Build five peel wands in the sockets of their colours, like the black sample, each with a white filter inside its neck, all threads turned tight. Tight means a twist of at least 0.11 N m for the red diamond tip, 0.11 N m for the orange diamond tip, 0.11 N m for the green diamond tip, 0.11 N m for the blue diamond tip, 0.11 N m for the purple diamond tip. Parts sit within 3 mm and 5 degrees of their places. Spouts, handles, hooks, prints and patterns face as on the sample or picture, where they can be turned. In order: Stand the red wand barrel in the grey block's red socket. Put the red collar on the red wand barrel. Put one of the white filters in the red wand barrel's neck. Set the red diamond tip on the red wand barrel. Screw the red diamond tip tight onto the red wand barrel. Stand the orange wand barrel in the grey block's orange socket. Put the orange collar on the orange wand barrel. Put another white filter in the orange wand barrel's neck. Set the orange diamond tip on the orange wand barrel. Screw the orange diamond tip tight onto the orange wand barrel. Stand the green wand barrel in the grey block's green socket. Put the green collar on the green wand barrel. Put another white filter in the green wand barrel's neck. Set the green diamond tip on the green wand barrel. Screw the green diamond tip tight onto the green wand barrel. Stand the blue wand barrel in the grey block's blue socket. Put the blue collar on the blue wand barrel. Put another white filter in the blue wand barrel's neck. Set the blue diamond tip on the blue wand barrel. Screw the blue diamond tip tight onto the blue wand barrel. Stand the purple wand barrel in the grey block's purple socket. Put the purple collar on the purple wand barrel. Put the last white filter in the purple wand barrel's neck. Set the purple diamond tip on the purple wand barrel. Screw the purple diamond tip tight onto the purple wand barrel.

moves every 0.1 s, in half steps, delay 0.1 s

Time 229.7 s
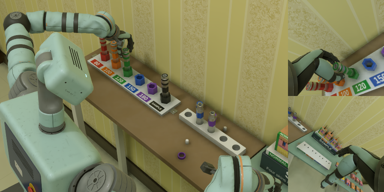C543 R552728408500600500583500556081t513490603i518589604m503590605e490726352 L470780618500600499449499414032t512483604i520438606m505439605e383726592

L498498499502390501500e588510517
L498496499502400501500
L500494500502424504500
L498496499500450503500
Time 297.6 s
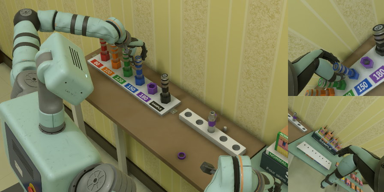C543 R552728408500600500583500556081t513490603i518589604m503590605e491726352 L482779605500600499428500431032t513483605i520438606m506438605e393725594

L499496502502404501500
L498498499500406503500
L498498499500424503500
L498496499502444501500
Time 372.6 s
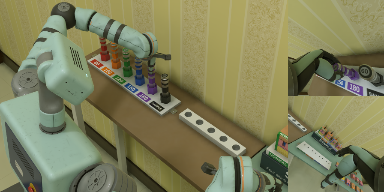C543 R552728407500600500583500556081t513490603i518589604m503590605e490726351 L495779591500600500487500401021t513478604i520445606m505445605e422719591

L496496502500596497500t500489498m500504499
L497498500500598500500e427512507
L497498500500598500500
L497498500498598499500
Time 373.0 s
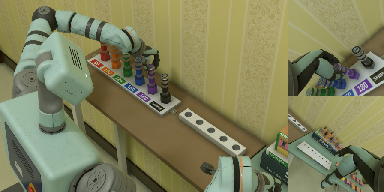C543 R552728407500600500583500556081t513490603i518589604m503590605e490726351 L495779591499600500424500435020t513478604i520445606m505445605e405724595

L497498500498596499500
L498498503498596499500
L499496502498596499500
L500496500497596498500
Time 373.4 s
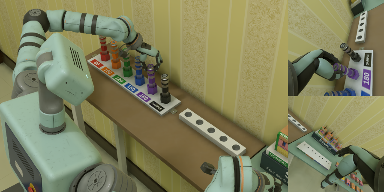C543 R552728407500600500583500556081t513490603i518589604m503590605e491726352 L494779591499600501400499502020t513477605i520445606m505445605e399727595

L500498500496598499500
L498498499498598499500
L498496499500594500500
L498496499500578500500e572512492
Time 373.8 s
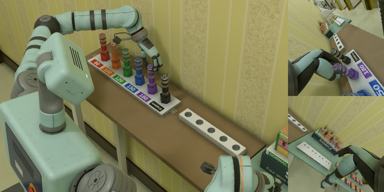C543 R552728408500600500583500556081t513490603i518589604m503590605e491726352 L494779592500600500427500568020t513478605i520445606m505445605e408734596

L498496499500556500500
L497496498500530500500
hold
hold
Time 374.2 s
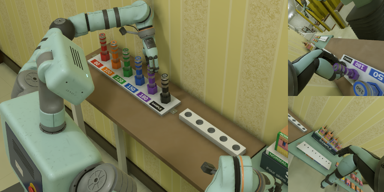C543 R552728407500600500583500556081t513490603i518589604m503590605e490726351 L495779592500600499463501593020t513478605i520445606m505445605e419736594

hold
L498498499500498500500t500492498i499505499m500503499
L498498499500496500500t500497500i500502500m500501500
L497496500500490500500t500501500i500499500m500499500
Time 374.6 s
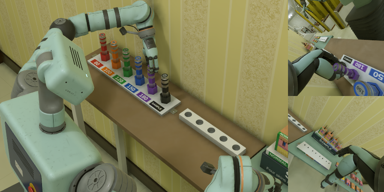C543 R552728407500600500583500556081t513490603i518589604m503590605e490726351 L495779591500600499462501593020t513478605i520445606m505445605e419736594

L497496500500484500500t500501500i500499500m500499500
L497498498500466500500t500502500i500498500m500498500
L497498498500444500500t500502500i500497500m500497500
L497496500500424500500t500505500i500494500m500495500
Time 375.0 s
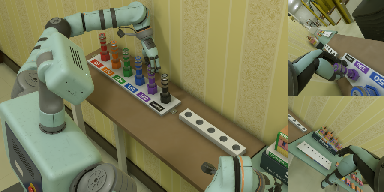C543 R552728408500600500583500556081t513490603i518589604m503590605e490726351 L495779591500600500444500583024t512480605i520443606m505443605e415736595

L496496502500410500500t500503500
L497498500500406500500i500497500
L498498499501406498500e461458495
L500496497501406498500
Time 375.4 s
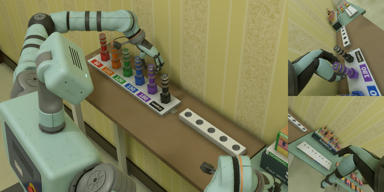C543 R552728407500600500583500556081t513490603i518589604m503590605e490726351 L494779592499600500405499530032t512483605i520438606m505438605e402731595

L498496499500404500500
L498496499500404500500
L498496499501404498500
L499496502501404498500
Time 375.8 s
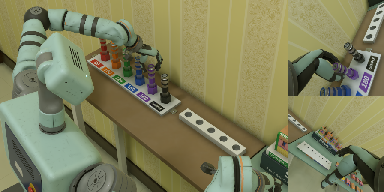C543 R552728407500600500583500556081t513490603i518589604m503590605e490726352 L494779591499600500408499460032t512483605i520438606m505438605e400724594

L499496502501404498500
L500496500502404501500
L500496500502404501500
L499496502502404501500e590470478
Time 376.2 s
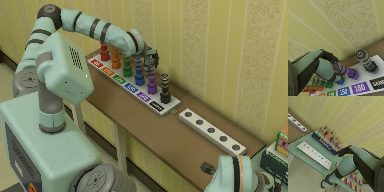C543 R552728408500600500583500556081t513490603i518589604m503590605e491726352 L495779591500600499458500409032t512483605i520438606m505438605e412722594

L497498500502408501500
L498496499502424501500
L498496499500444503500
L497496500500470503500
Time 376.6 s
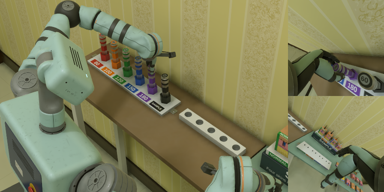C543 R552728407500600500583500556081t513490603i518589604m503590605e490726351 L495779591501600500518500402032t512483605i520438606m505438605e428715588

L497498500500490500500
hold
hold
L497496500500504500500t500495500i500505500m500503500
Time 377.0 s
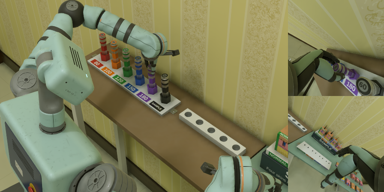C543 R552728407500600500583500556081t513490603i518589604m503590605e490726351 L495779591500600500526500404032t512483605i520438606m505438605e431714587

L497496500500506500500t500493500i500507500m500509500
L497498500500508500500i500508500m500510500
L497498500500516500500t500494500i500508500m500505500
L497498500500532500500t501496499i499503499m500500499
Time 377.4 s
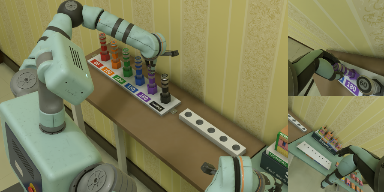C543 R552728407500600500583500556081t513490603i518589604m503590605e490726351 L495779591500600501521501402022t512479605i521444606m505445606e431714587

L497500500500548500500t501491497i499503498m500501498
L497500500498570499500t501487496i499505498m500504498
L496498502498588499500i499506498
L494498501500596500500
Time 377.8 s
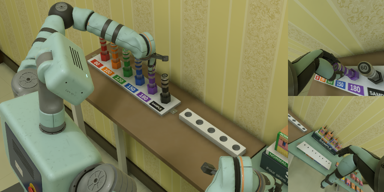C543 R552728407500600500583500556081t513490603i518589604m503590605e490726351 L495779591500600500478500403021t513477604i520444606m505444605e422718591

L496498502500596500500i499507498
L497498500498596499500
L497498500498596499500
L497498500498598499500
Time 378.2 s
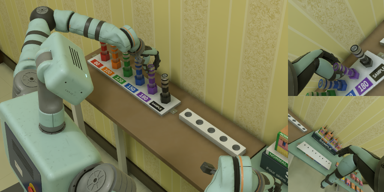C543 R552728407500600500583500556081t513490603i518589604m503590605e490726351 L494779591499600500419500442020t513477604i520444606m505444605e405724595

L497498500498596499500
L499498502498596499500
L499498502498596499500
L498496499497596498500
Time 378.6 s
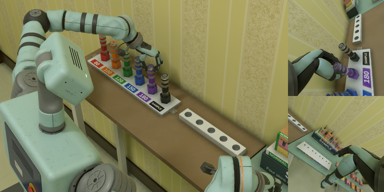C543 R552728407500600500583500556081t513490603i518589604m503590605e490726351 L494779591499600501400499502020t513477604i521444605m505444605e399726595

L498496499497596500500
L498498499498596499500
L498496499498594499500
L498496499500578500500e569512492
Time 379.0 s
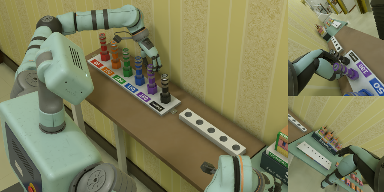C543 R552728408500600500583500556081t513490603i518589604m503590605e490726351 L494779592500600499433501574020t513477604i521444605m505444605e408734596

L498496499501554498500
L498496499502530501500
L497496498502510501500
hold
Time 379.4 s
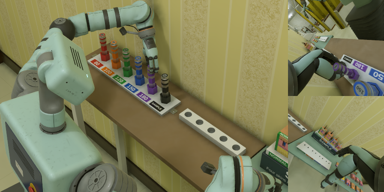C543 R552728407500600500583500556081t513490603i518589604m503590605e490726351 L495779591500600499463501593020t513477604i521444605m505444605e419736594

hold
hold
hold
L498498499500498500500t500495499i499503499m500502499
L497498500500494500500t499500500i500501500m500501500
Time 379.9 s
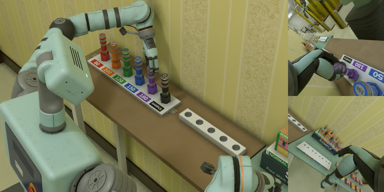C543 R552728407500600500583500556081t513490603i518589604m503590605e490726351 L495779591500600500462500593020t513477604i521444605m505444605e419736594

L497496500500490500500t500501500i500499500m500499500
L497496500500484500500t500501500i500498500m500498500
L497498500500466500500t500502500i500497500m500497500
L498498499500444500500t500502500i500497500m500497500
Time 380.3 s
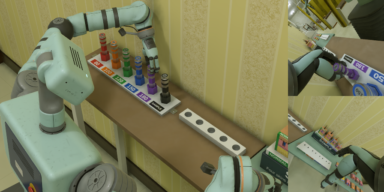C543 R552728407500600500583500556081t513490603i518589604m503590605e490726351 L495779591500600500457500590023t512479605i521443606m505443605e417736595

L497496500500424500500t500503500i500496500m500496500
L496496499500412500500
L496496499501406498500e444462498
L498498499501406498500
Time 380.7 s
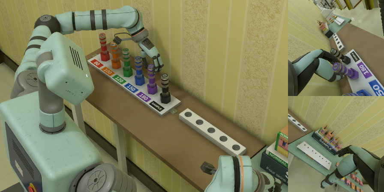C543 R552728408500600500583500556081t513490603i518589604m503590605e490726351 L495779592499600500416499554030t512482605i520439606m506439605e405732596

L498498499498406499500
L498496499498406499500
L500496500501406498500
L500496500501404498500
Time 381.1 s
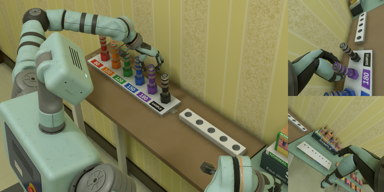C543 R552728407500600500583500556081t513490603i518589604m503590605e490726351 L494779591499600500401499486031t512482605i520438606m506438605e399724595

L500496500501404498500
L500496500502404501500
L499496502502404501500e576482492
L499496502502404501500
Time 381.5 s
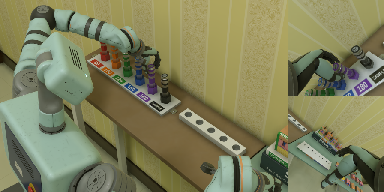C543 R552728407500600500583500556081t513490603i518589604m503590605e490726351 L494779591500600499435500424032t512482605i520438606m506438605e408722594

L499496502502406501500
L498496499502408501500
L498496499502424501500
L497496500500446503500
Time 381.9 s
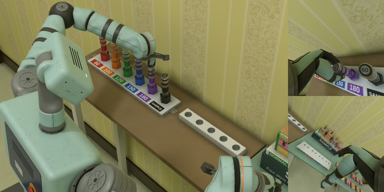C543 R552728407500600500583500556081t513490603i518589604m503590605e490726351 L495779591501600500491500400032t512482605i520438606m506438605e425717590

L497498500500470503500
hold
hold
hold
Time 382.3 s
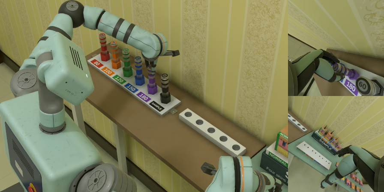C543 R552728407500600500583500556081t513490603i518589604m503590605e490726351 L495779591500600501526501403032t512482605i520438606m506438605e431714587

L497496500500502500500t500494500i500506500m500506500
L497498500500506500500m500511500
L497498500500510500500t500494500i500506500m500508500
L497498500500516500500t501500500i499506500m500506500
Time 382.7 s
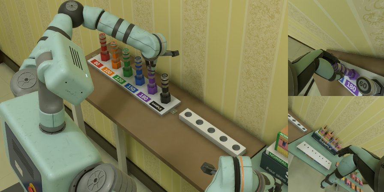C543 R552728407500600500583500556081t513490603i518589604m503590605e490726351 L495779591500600501523501403022t512479605i520443606m506444606e431715587

L497498500498530499500t501496499i499502499m500501499
L497498500498548499500t501492498i499503499m500503498
L497498500498570499500t500488497m500503498
L494498501500588500500t499491498m500503499
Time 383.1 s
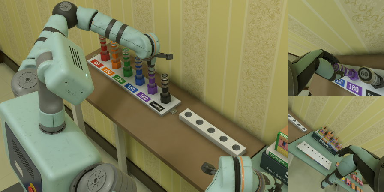C543 R552728407500600500583500556081t513490603i518589604m503590605e490726351 L495779591500600500493500400021t513478605i520445605m506445605e425717590

L494498501500594500500t499491498i500504499m500504499
L497498500498596499500t499490498
L497498500498596499500t499489497i499505498m500505498e430510507
L497498500498596499500
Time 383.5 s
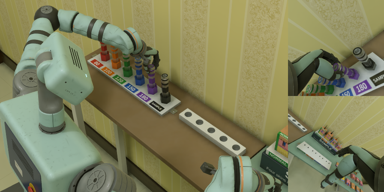C543 R552728407500600500583500556081t513490603i518589604m503590605e490726351 L495779591499600500430499429020t513477604i520445605m506445605e409723594

L497498500498596499500i499505499
L497498500498596499500
L499496502497596498500
L499496502497594498500
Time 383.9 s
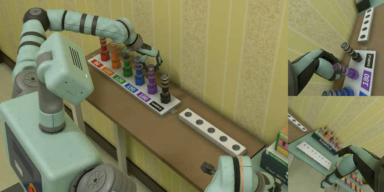C543 R552728407500600500583500556081t513490603i518589604m503590605e490726351 L494779591499600501400499493020t513477604i520444605m506444605e399725595

L499498502498594499500
L498498499498596499500
L498498499498596499500
L498496499498594499500
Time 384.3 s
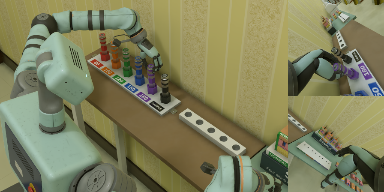C543 R552728408500600500583500556081t513490603i518589604m503590605e490726351 L494779592500600500420500560020t513477604i520444605m506444605e404731596

L498496499500578500500
L498496499500556500500
L498496499500530500500
Lt499494499i500504499m499504499
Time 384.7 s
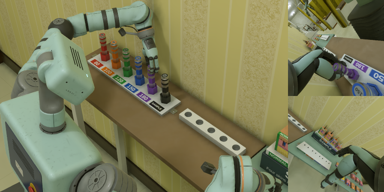C543 R552728408500600500583500556081t513490603i518589604m503590605e490726351 L495779591501600499460501592020t513477604i520444605m506444605e417736594

hold
hold
L498498499502496501500t499495499i499502499m500503499
L498498499502494501500t500498500i500501500m500501500
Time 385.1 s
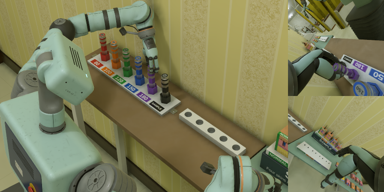C543 R552728407500600500583500556081t513490603i518589604m503590605e490726351 L495779591500600499461501592020t512478605i521445605m505444606e419737594

L497496500500492500500t500501500i500499500m500499500
L497496500500484500500i500498500m500498500e486492502
L497498500500464500500t500502500i500498500m500498500
L496498499500444500500t501502500i500497500m500497500
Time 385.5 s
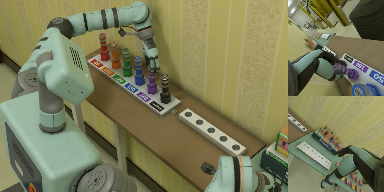C543 R552728407500600500583500556081t513490603i518589604m503590605e490726351 L495779591500600500451500587023t512479605i521443605m505443606e417736595

L496496499500420500500t501504500i500495500m500495500
L497496500501400498500m500496500
L497498500501392498500i499498500
L497498498500392500500
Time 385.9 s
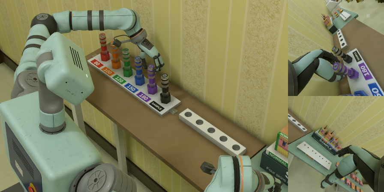C543 R552728408500600500583500556081t513490603i518589604m503590605e490726352 L494780592499600501408499540031t513482605i521438605m505438606e404731596

L500496497498396499500
L500496497501396498500e506470495
L500496500501394498500
L500496500501392498500
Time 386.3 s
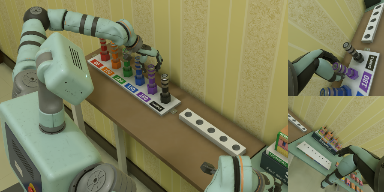C543 R552728407500600500583500556081t513490603i518589604m503590605e490726352 L494779591499600500407499463032t513483605i520438605m505438606e400724594

L499498502501390498500
L500496503503390500500
L499496502502390501500e599470482
L498496499500394503500
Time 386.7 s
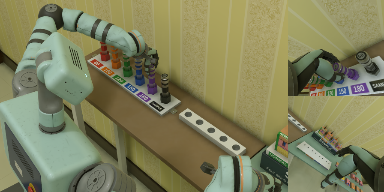C543 R552728408500600500583500556081t513490603i518589604m503590605e490726351 L495780591501600499463500407032t513483605i520438605m505438606e413721593

L498494499502412504500
L497494500503434502500
L497496500502462501500
hold
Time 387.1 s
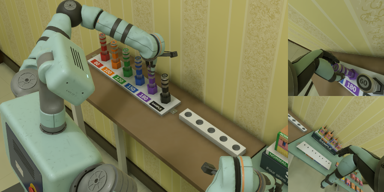C543 R552728407500600500583500556081t513490603i518589604m503590605e490726352 L495779591500600501521500402032t513483605i520438605m505438606e429714588

hold
hold
L497498500500502500500t500496500i500503500m501503500
L497498500500506500500t500494500i500508500m501506500
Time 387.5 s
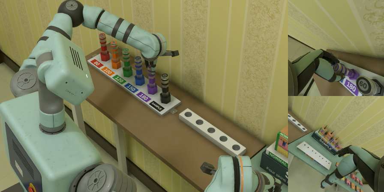C543 R552728407500600500583500556081t513490603i518589604m503590605e490726352 L495779591500600500524500403032t513483605i520439605m505438606e431714587

L497498500500510500500t500494500i500505500
L497496500500516500500t500494500i500506500m500506500
L497496500500530500500t500500499i500501500m500506500
L497498500500550500500t500496499i500503499m499503499
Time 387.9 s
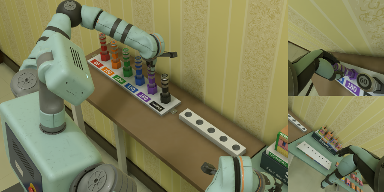C543 R552728407500600500583500556081t513490603i518589604m503590605e490726351 L495779591500600501513501401022t513479605i520444606m506443606e429714588

L496498502498576499500t500491498i499505499m499503498
L494498501498598499500t500490498i500504499
L496498499498608499500t500490497m500503498
L497498500498610499500t500489497i499505498
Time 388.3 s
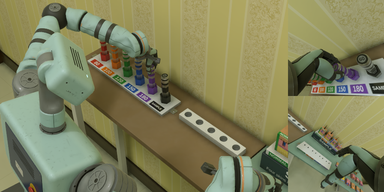C543 R552728407500600500583500556081t513490603i518589604m503590605e490726352 L495779591499600500454500411021t513478605i520445606m505444605e416720593

L496498502498610499500t500489497i499506498m500505498
L496498502498608499500
L497496500498606499500
L499496502498606499500
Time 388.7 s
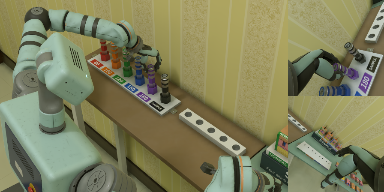C543 R552728407500600500583500556081t513490603i518589604m503590605e490726352 L494780591499600500407499464020t514478604i520444605m505444605e400724595

L499496502497606498500
L499496502497608498500
L500496500497610498500
L500496497497606498500e578530499
